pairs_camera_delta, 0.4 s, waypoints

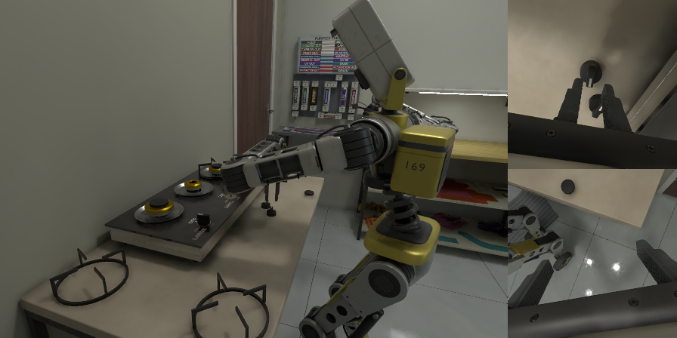R 470 -134 1308, -47 87 18, -23 -31 92, 110. L 68 108 1070, -3 95 32, -99 -7 13, 26. Base. Camera 517, 2 -95 -32

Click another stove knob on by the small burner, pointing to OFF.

R: position x=+0 y=+0 z=+0 grip=+1 | L: position x=+2 y=+44 z=+16 rotation rx=+0.4 ry=-3.2 rz=-1.3 | base forward=+0 left=+0 turn_left=+0.0
